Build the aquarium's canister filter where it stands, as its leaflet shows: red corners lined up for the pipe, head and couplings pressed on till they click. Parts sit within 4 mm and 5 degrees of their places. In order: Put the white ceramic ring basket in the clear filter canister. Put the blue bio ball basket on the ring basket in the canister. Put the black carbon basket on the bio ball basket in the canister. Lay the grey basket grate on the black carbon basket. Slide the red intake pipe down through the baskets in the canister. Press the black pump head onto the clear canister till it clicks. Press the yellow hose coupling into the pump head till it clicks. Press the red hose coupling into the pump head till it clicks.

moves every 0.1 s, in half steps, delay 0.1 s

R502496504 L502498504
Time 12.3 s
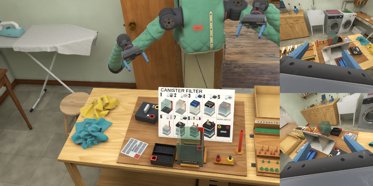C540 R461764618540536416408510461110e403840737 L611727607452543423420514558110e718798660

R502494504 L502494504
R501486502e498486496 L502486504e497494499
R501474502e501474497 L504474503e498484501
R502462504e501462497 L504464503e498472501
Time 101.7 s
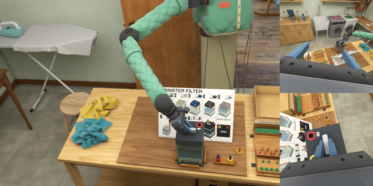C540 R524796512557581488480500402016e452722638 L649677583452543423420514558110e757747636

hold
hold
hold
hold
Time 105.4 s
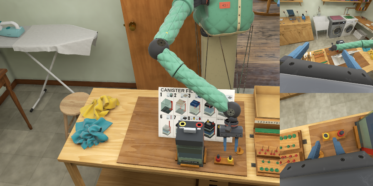C540 R572832504491587452402499517042e492728609 L650677583452543423420514558110e758747636

hold
hold
R499510494
R499526485
R498542479500502500500
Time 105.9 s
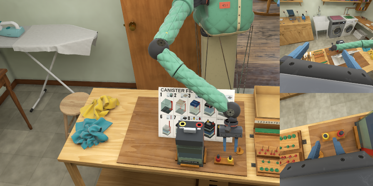C540 R572833504491587452402500517042e493729609 L650677583452543423420514558110e758747636

R496548475
R496540479499500498500
R495526487
hold
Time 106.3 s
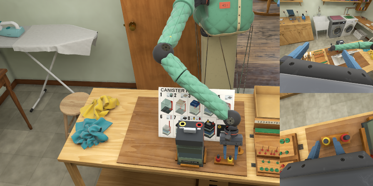C540 R571843498491588453402500518042e498736608 L650677583452543423420514558110e757747636

R498498501
R499496503
hold
hold
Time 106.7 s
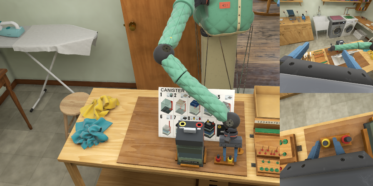C540 R571844498491587452402500518042e499737608 L650677584452543423420514558110e758747636

hold
hold
R501496502
hold
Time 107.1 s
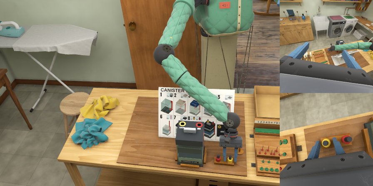C540 R571844498491587452402500518042e499737608 L650677583452543423420514558110e758747636

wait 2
R499498503500500500460
R499498503500500500460
R499498503500500500460
R499496503500500500471
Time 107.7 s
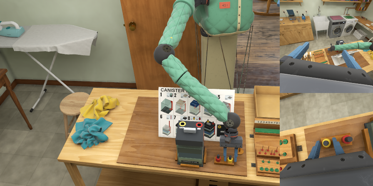C540 R571844497491587452402500518029e499737607 L650677583452543423420514558110e758747636

hold
hold
R497490504
R497476504
R498456501e512484492
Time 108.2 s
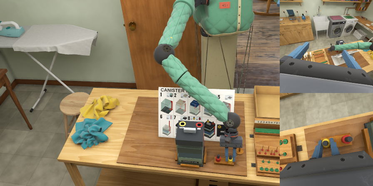C540 R571844498491587452402500518024e499737608 L650677583452543423420514558110e758747636

R498434501
R494412505
R488390511
R476376515e471442506
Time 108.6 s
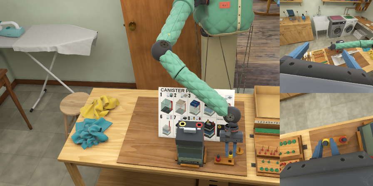C540 R571832498491587452402500518024e495729608 L650677583452543423420514558110e758747636

R465376520e465442511
R454378528e451444523
R442388536e443450529
R428398544e437456539 Le496510500
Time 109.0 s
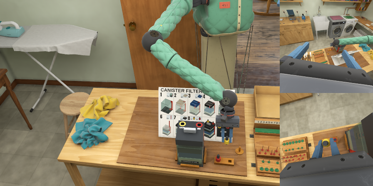C540 R565806502491587452402500518024e483715613 L650677583452543423420514558110e758747636

R417408549e432462546
R407422555e425470556
R399434561e419480566
R393450564e423488569
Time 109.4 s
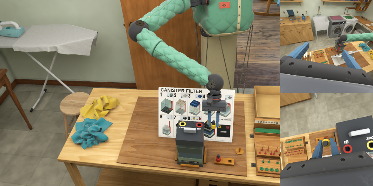C540 R548787511491587452402500518024e466705625 L650677583452543423420514558110e758747636

R392464565e424492575
R394484565
R407506559
R431528545
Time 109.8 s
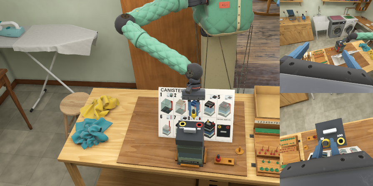C540 R526780525492587452402500518024e447702644 L649677583452543423420514558110e758747636

R456544527
R480544513e501518497
R495532507e511508486
R500516504e511504486
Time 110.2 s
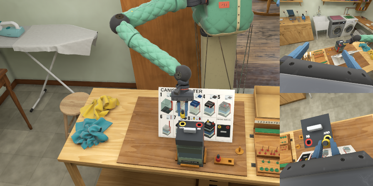C540 R515788531492588452402500518024e441706651 L649677583452543423420514558110e758747637

R502504504e511506486
Re511504486
hold
hold
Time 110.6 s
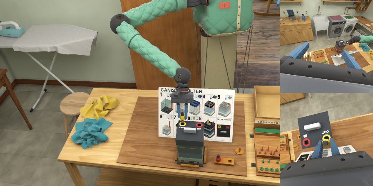C540 R515791531492587452402500518024e441706651 L649677583452543423420514558110e757747636

hold
hold
hold
hold
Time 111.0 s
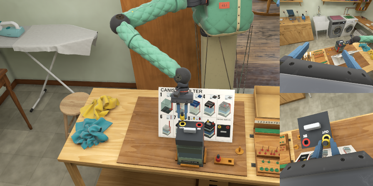C540 R515791531492588452402500518024e441706651 L649677583452543423420514558110e757747636

R504496503
R505494504
hold
hold
hold
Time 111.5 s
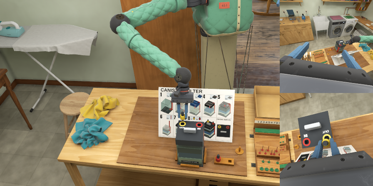C540 R515790531492587452402500518024e441706651 L649677583452543423420514558110e757747636

R500500491
R498504483
R498510483
R499514489
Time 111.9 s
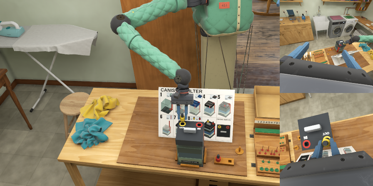C540 R515791529492588452402500518024e442707650 L649677583452543423420514558110e757747636

R500512496
R502510499
hold
hold
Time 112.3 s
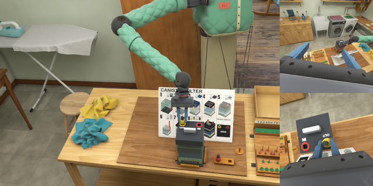C540 R514794527492587452402500518024e443708649 L649677583452543423420514558110e757747636

hold
hold
R502506504
R502512504
R502516504
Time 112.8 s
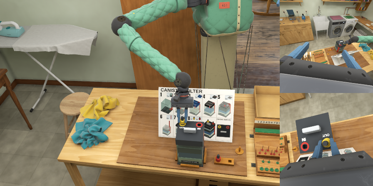C540 R514795527492587452402500518024e443708649 L649677583452543423420514558110e757747636

R502518504
R502520504
R502522504
hold
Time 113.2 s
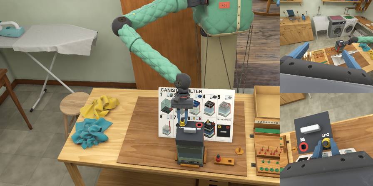C540 R514797527491587451402500518024e443709648 L650677584452543423420514558110e757747636

hold
R502508504
R502504504
R502500504
R502498504
R502496504
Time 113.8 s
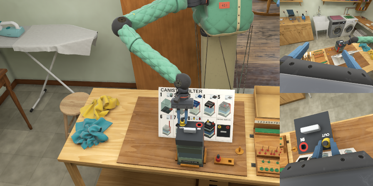C540 R514797527492587452402501518024e443709648 L649677583452543423420514558110e757747636

hold
hold
R502494504
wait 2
R502492504500500500518
hold
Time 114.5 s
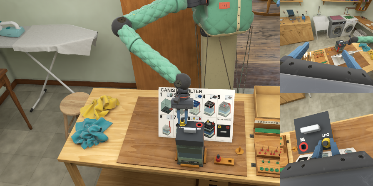C540 R514797527492587452402501518024e443709649 L649677583452543423420514558110e757747636

hold
hold
R504492507
R505480511
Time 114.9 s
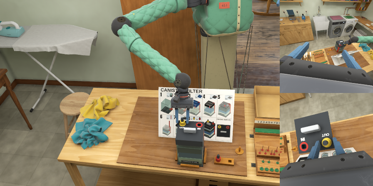C540 R514796527492587452402501518042e443709649 L649677584452543423420514558110e757747636

R506462520e500486500
R506448529
R514446531
R529458526501502502500
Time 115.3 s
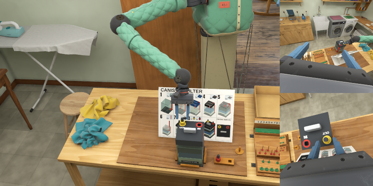C540 R515789531492587452402501518042e441706652 L649677583452543423420514558110e758747637

R557470511501506502500
R589486497500512500500e553490432
R609502489500516500500e577494409
R621514483501520502500e590502400
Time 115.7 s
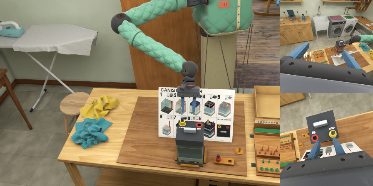C540 R526784533490587453403500522042e445704647 L649677584452543423420514558110e758747637

R617528478501522502500e599514400
R614542473500522500500e610526399
R602560466500520500500e610538408 Le496506502
R582576458498520501500e608548417
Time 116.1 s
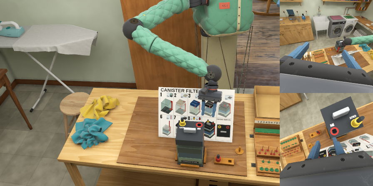C540 R550790528482588455407500537042e463706627 L650677583452543423420514558110e757747636

R555594454498520501500e602562432 Le496510502
R534604449500520500500e594572443
R512606449500516500500e581572456
R492598454498512501500e565568469
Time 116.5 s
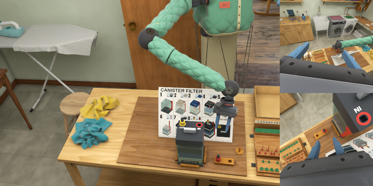C540 R563809518475588459414499550042e482716613 L650677583452543423420514558110e757747636

R483582462497508499500e547560482
R481566472e538552487
R481548481499502498500
R485532488
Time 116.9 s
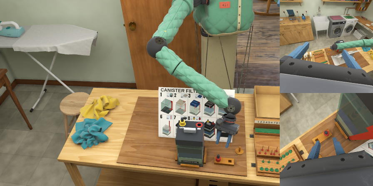C540 R562827509473588460417499556042e491726610 L650677583452543423420514558110e758746636

R491514491
hold
hold
hold
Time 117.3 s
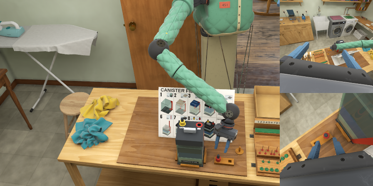C540 R560833507473588460417500556042e492729609 L650677583452543423420514558110e758747636

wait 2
R496498502
hold
R496498502
hold
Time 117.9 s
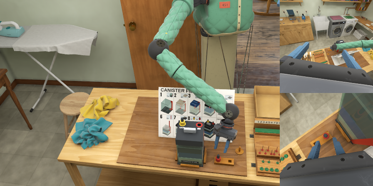C540 R560833507473588460417500556042e492729609 L650677583452543423420514558110e758747636

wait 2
R495510496
R489524488
R485540480498500501500
R485544479
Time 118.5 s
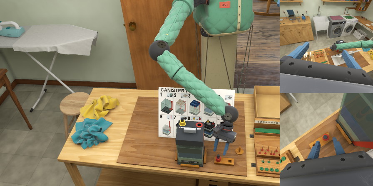C540 R558836505473588460417500556042e493731609 L650677583452543423420514558110e758747636

R485538483
R490524489
hold
R499500503
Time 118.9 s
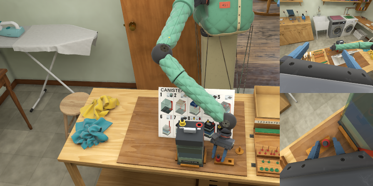C540 R556844501472587460417500556042e496736609 L650677583452543423420514558110e758747636

hold
hold
R498498501500500500460
R498498501500500500460
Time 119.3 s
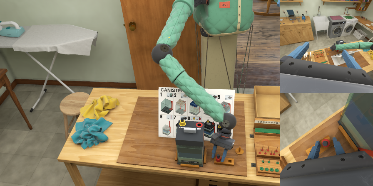C540 R556844501472587460417500556042e496737609 L650677583452543423420514558110e758747636

R499498503500500500460
hold
R499496503
hold
R499496503500500500473
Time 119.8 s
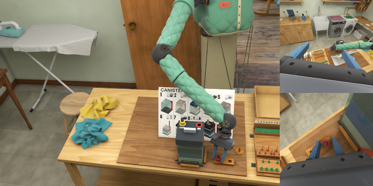C540 R556844501472587460417500556027e496737609 L650677583452543423420514558110e758747636

hold
R499494503
R499484503
R498468501
R498448501e509480491
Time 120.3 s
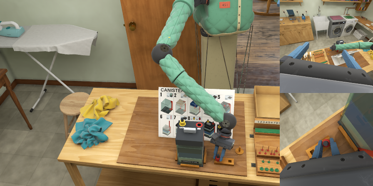C540 R556843501472587460417500556024e496736609 L650677583452543423420514558110e758747636

R499430503
R498404505
R496386509
R489376514e479446504
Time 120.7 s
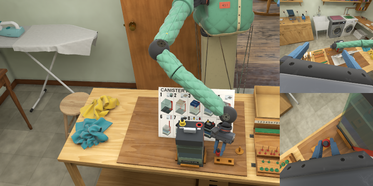C540 R556829501472587459417500556024e492728609 L650677583452543423420514558110e757747636

R486374521e475444508
R477376530e467444515 Le496508502
R469384541e457450522
R459394555e446452535
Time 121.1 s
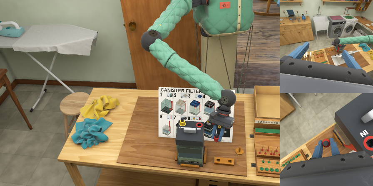C540 R553804505472587460417500556024e482714613 L650677583452543423420514558110e757747636

R450414569
R445442573
R448468569
R459502557
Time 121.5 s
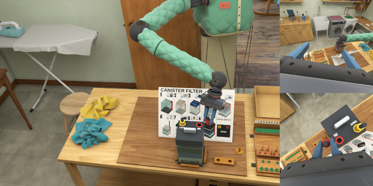C540 R544786518473587459417500556024e467705624 L650677583452543423420514558110e757747636

R474520538
R489526519
R496522506e511508490
R501510502e512506489
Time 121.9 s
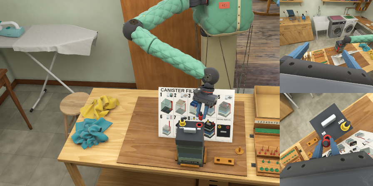C540 R537789526473587460417500556024e460706630 L650677583452543423420514558110e757747636

R502500504e511508490
Re511508490
hold
hold
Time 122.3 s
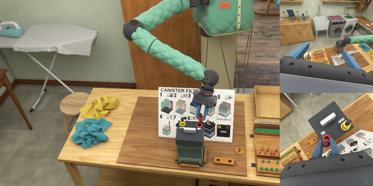C540 R537790526472587460417500556024e460706630 L650677583452543423420514558110e757747636

hold
hold
hold
R503496501
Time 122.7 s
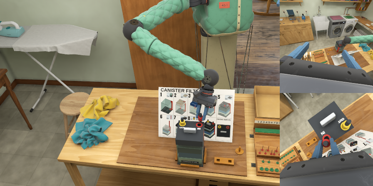C540 R537791526472587460417500556024e461706629 L650677583452543423420514558110e757747636

hold
R504496503
hold
hold
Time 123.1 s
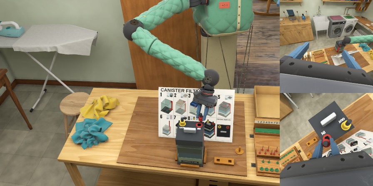C540 R538790526472587460417500556024e461706629 L650677583452543423420514558110e757747636

hold
R493498495
R487502489500502500500
R487508489
R491512491
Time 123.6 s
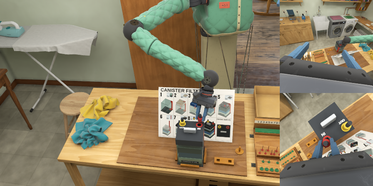C540 R536791524472587460418500557024e461707629 L650677583452543423420514558110e757747636

R495514496
R500510500
R502504504
hold
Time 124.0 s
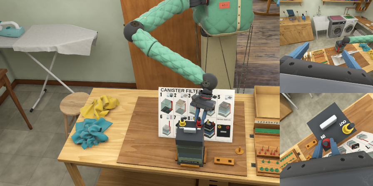C540 R535794523472587460418500557024e461708629 L650677583452543423420514558110e757747636

R502502504
hold
hold
R502506504
R502512504
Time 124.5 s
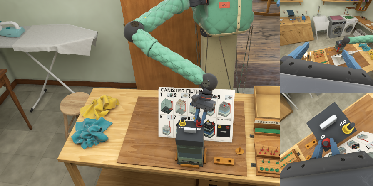C540 R535794523472587460418500557024e461708629 L650677583452543423420514558110e757747636

R502516504
R502516504
R502520504
R502522504
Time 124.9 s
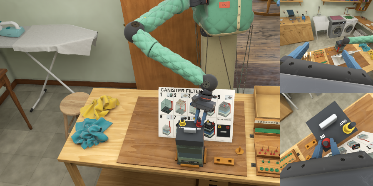C540 R535796523472587459418500557024e462710628 L650677584452543423420514558110e757747636

hold
hold
R502508504
R502504504
R502500504
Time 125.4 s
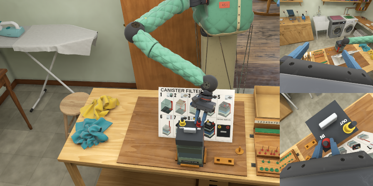C540 R535797523471587460418499557024e462710628 L650677583452543423420514558110e757747636

R502498504
R502496504
R502494504
hold
hold
